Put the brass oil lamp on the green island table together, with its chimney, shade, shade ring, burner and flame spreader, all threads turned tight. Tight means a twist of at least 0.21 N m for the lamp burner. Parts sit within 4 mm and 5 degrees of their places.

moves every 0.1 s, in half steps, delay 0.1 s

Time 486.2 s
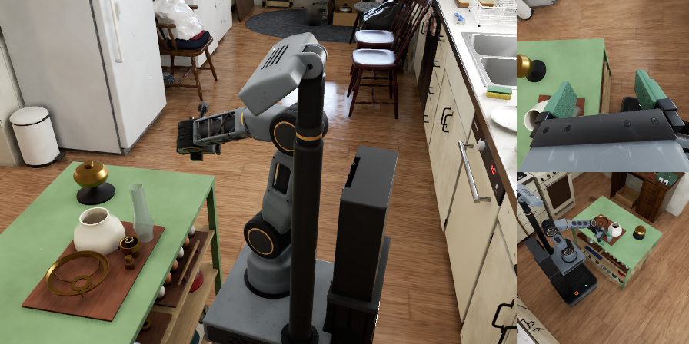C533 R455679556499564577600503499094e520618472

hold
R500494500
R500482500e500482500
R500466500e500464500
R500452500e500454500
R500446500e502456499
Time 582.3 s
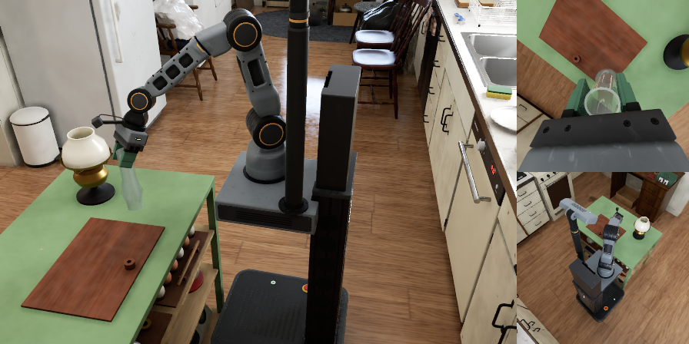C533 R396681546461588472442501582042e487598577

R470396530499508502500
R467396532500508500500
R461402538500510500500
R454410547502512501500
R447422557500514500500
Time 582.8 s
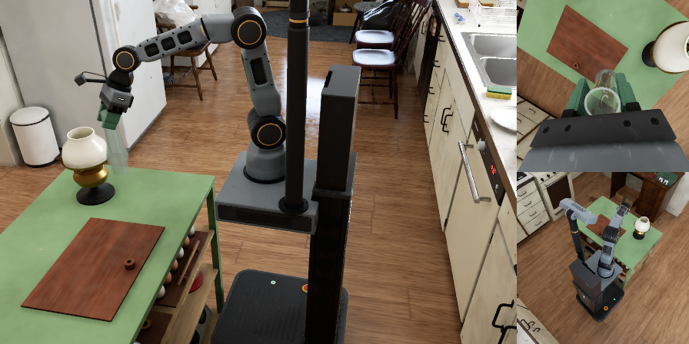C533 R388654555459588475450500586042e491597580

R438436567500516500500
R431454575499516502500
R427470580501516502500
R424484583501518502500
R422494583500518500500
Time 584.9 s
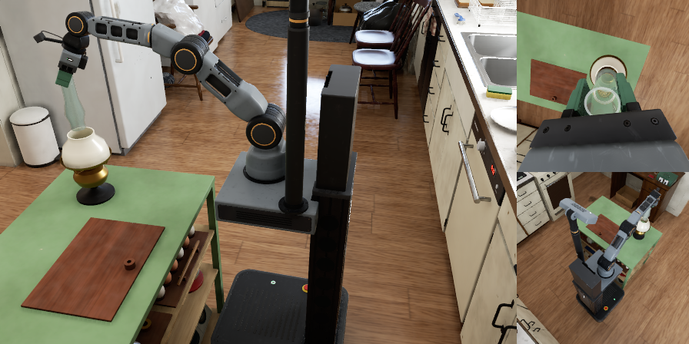C533 R344645603453588490479500598042e449620592

R502584501
R502580501
R502570501
R502552501
R502538501
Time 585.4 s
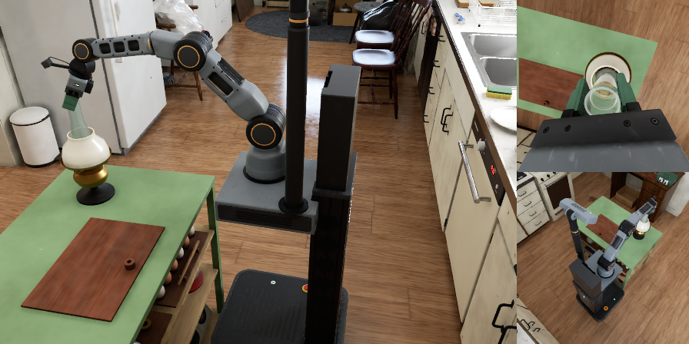C533 R344665603453587490479500598042e451618592

R502528501
R500526500
R500516500
hold
hold
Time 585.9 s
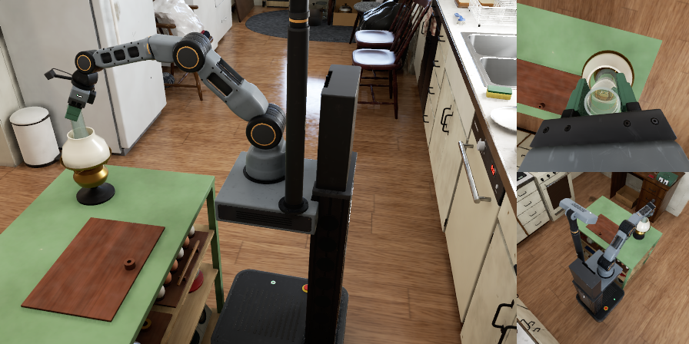C533 R344673603453587490479500598042e450618592

hold
R500502500501500498524
hold
hold
hold
hold
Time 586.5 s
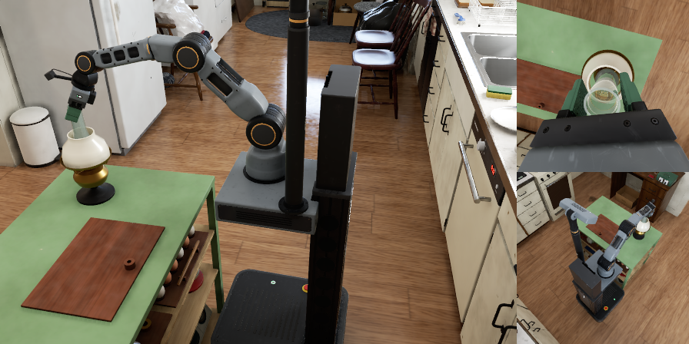C533 R344674603453588490479500598056e450619592

hold
R502496501
R508476500
R516454503500500500528
R529442507
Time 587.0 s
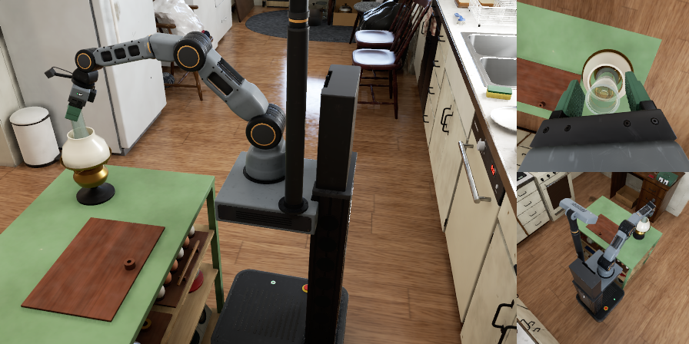C533 R345670603453588490479500598066e451618592

R545440512
R564452516
R580466518
R585476518
R579482516
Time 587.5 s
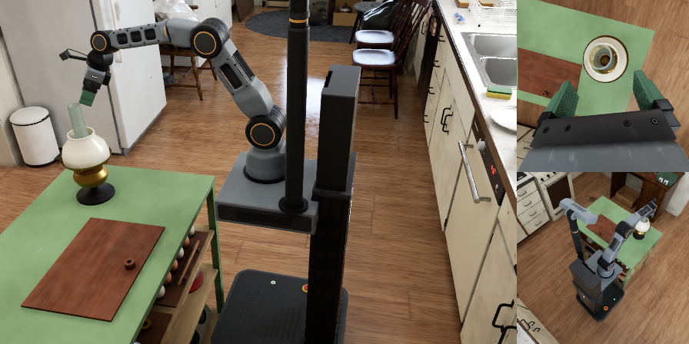C533 R361658606453588490479500598093e464608591

R561488512
R543492509
R524496505
hold
hold
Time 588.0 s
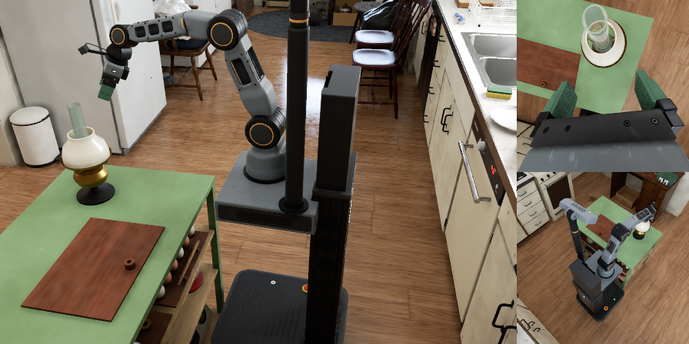C533 R373656609453588490479500598094e477602590

hold
hold
hold
hold
hold
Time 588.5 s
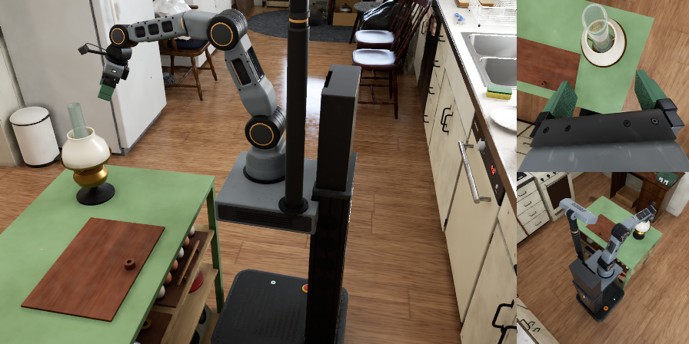C533 R373656609453588490479500598094e477602590

hold
hold
hold
hold
hold
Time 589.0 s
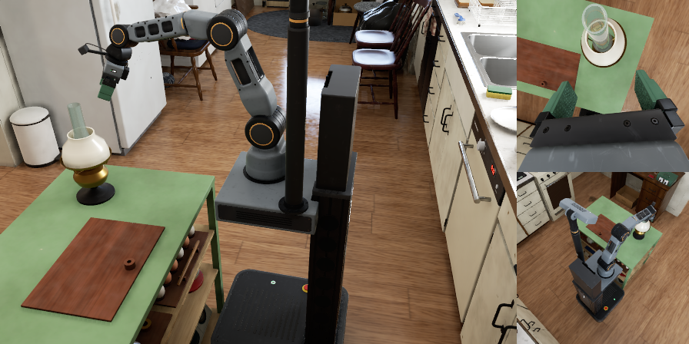C533 R373656609453588490479500598094e477602590

done
